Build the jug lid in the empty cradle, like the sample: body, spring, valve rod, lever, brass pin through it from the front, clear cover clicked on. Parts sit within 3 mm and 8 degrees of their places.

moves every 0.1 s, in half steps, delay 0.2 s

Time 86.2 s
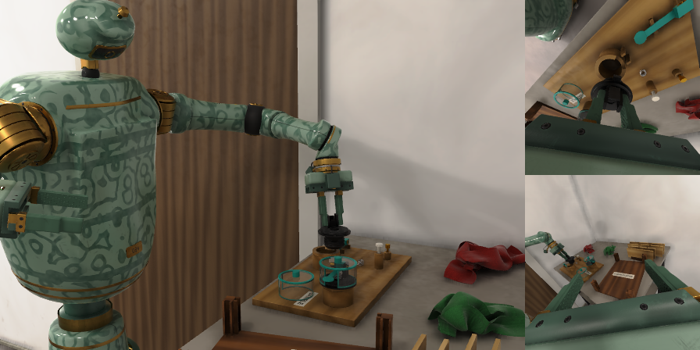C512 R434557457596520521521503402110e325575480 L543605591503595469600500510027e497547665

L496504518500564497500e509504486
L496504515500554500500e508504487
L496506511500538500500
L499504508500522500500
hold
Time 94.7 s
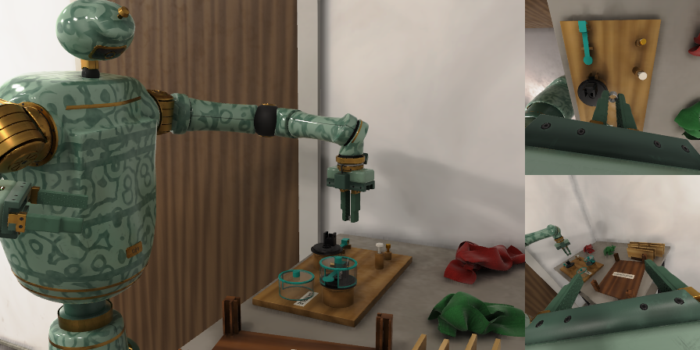C512 R434557457596520521521503402110e325575480 L553601593501600500573499431015e506544649

L455544494501478502500e492510516
L466576495501484502500e495526506
L479588499500490500500e495532504
L490580500e496536498
L496556501
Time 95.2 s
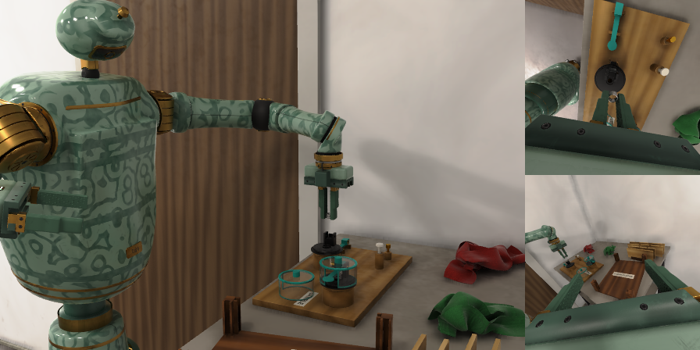C512 R434557457596520521521503402110e325575480 L541601591501600500585499447015e503543654

L497530500
L500510500500500500500
hold
hold
hold
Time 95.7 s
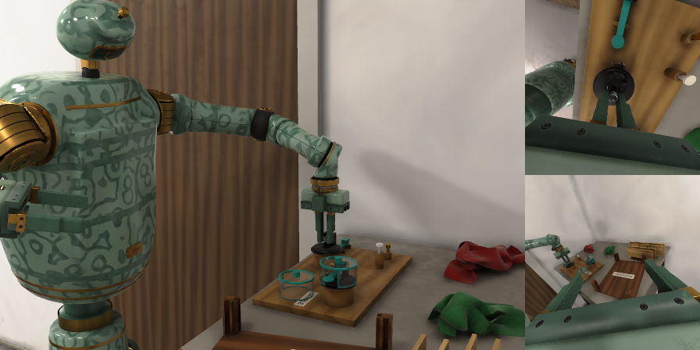C512 R434557457596520521521503402110e325575480 L539616591501600500586499449015e503549654

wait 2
L501502504
L502506506
L504510505
L502512503
L501512502
L501510502
